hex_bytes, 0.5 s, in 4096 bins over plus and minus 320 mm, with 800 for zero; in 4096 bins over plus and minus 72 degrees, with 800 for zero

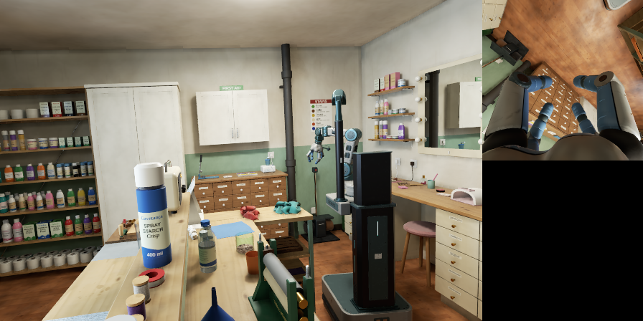R 614 276 2360, -14 93 35, -97 -6 -23, 59, tips 0 -39 158, 40 0 157, 0 39 157, -39 0 158. Base. Camera 564, -1 10 99, 100 6 0

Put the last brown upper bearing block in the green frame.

800800800800800800A10800800800800800800800800800800800800C2187C983
